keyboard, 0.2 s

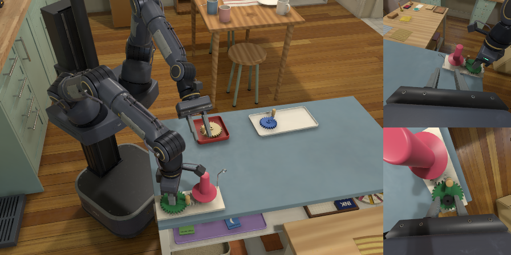R -64 871 632, 1 100 0, -14 0 -99, 34. L 29 756 789, 28 61 -74, -93 0 -36, 35. Base. Camera 1786, -1 68 74, 100 1 0

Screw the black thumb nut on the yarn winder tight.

R> r8
